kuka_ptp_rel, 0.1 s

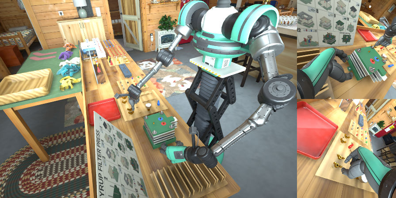R joints 41 -1 -41 46 -2 -105 131, 494 -157 53, 0 0 -100, -21 -98 0, 9, tips 15 29 124, 16 63 125, 6 44 74, -10 40 66, -21 39 60. L joints 37 51 -64 59 141 -53 -30, 449 246 87, -35 -75 -56, -94 30 17, 45, tips 15 -17 124, 24 -77 125, 7 -77 125, -10 -40 66, -21 -40 59. Torso joints 439. Base. Camera 736 661 719, -33 -74 -58, -90 44 -5

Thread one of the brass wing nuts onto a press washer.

R: PTP_REL {A1 1.49, A2 -1.01, A3 -1.73, A4 -4.54, A5 1.88, A6 2.62, A7 0.94}
R: GRIP(8.7)
L: PTP_REL {A1 -0.04, A2 -0.03, A3 0.00, A4 -0.02, A5 0.01, A6 0.03, A7 -0.06}
L: GRIP(45.0)
